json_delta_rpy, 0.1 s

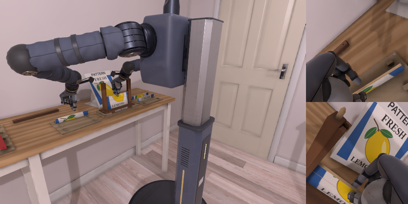R 480 -18 115, 7 -4 -100, 100 1 7, 0, tips 16 36 124, 16 56 126, 6 44 71, -10 41 63, -21 40 56. L 536 254 78, 0 0 -100, -100 5 0, 5, tips 15 -32 124, 16 -62 126, 7 -43 75, -9 -40 66, -21 -39 59. Base. Camera -405 652 435, 61 -72 -33, -76 -65 2

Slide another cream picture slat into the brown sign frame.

{"right": {"grip": 0.05, "thumb": {"thumb_x": 0.4, "thumb_y": -1.8, "thumb_z": -0.1}, "index": {"index_x": 0.1, "index_y": 1.2, "index_z": 0.2}}}
